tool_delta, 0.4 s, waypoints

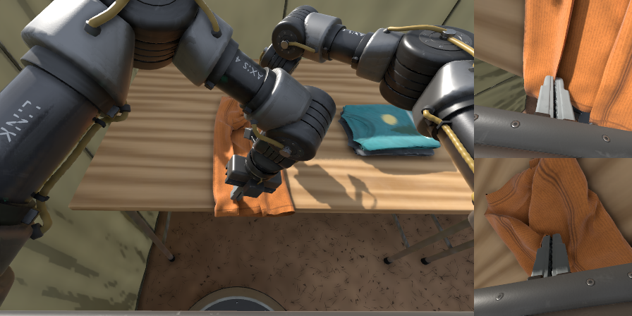R 50 469 555, -25 93 26, 82 35 -46, 2. L -1 485 265, -37 93 0, 93 37 -1, 2. Base. Head 0 52. Camera 1292, 0 79 61, 100 0 0

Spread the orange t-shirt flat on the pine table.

R499503499500500500513 L500499498500500500517 B500500500 E500499
